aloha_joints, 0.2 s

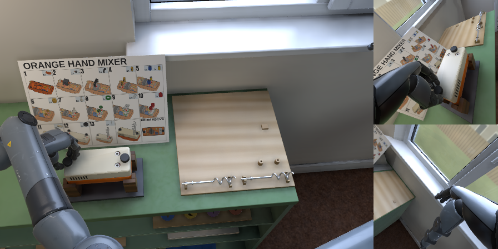R joints 25 90 27 107 -89 104 -157, 421 -330 405, 0 0 -100, 100 0 0, 96, tips 17 -13 122, 29 106 123, 6 107 125, -18 107 121. L joints 83 80 -89 57 142 -74 -73, 608 483 156, -1 0 -100, -51 86 1, 23, tips 16 -26 123, 25 -66 124, 6 -65 124, -13 -42 57. Torso joints 602. Camera 104 381 1011, 48 -24 -84, -41 -91 4
[1.456, 1.403, -1.548, 0.992, 2.480, -1.297, -1.273, 0.24, 0.016, -0.026, 0.123, 0.025, -0.066, 0.124, 0.006, -0.065, 0.124, -0.013, -0.042, 0.057, 0.432, 1.574, 0.467, 1.861, -1.551, 1.814, -2.734, 1.00, 0.017, -0.013, 0.122, 0.029, 0.106, 0.123, 0.006, 0.107, 0.125, -0.018, 0.107, 0.121, 0.602]

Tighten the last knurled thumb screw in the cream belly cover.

[1.561, 1.598, -1.695, 1.356, 2.338, -0.928, -0.778, 0.33, 0.017, -0.022, 0.124, 0.025, -0.070, 0.124, 0.006, -0.070, 0.124, -0.013, -0.041, 0.062, 0.434, 1.576, 0.465, 1.858, -1.551, 1.814, -2.736, 1.00, 0.017, -0.013, 0.122, 0.029, 0.106, 0.124, 0.006, 0.107, 0.125, -0.018, 0.107, 0.121, 0.601]
